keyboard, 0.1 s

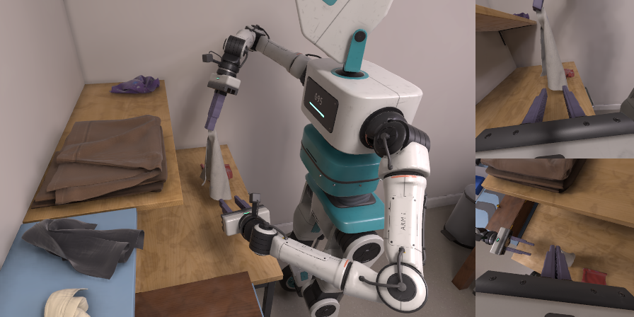R -78 463 887, -30 87 -40, -48 22 85, 2. L -8 658 740, -33 33 88, 94 0 35, 40. Base. Camera 1575, 1 55 83, 100 -3 0

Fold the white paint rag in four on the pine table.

R> s1 q3 z3 L> f1
